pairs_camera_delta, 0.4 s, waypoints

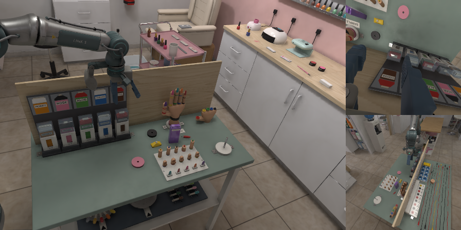R -235 -64 1018, -13 75 65, -90 19 -39, 80. Base. Camera 878, 12 -77 -63

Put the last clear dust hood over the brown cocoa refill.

position x=+0 y=+12 z=+7 rotation rx=+0.0 ry=-0.3 rz=+0.4 | base forward=+0 left=+0 turn_left=+0.0
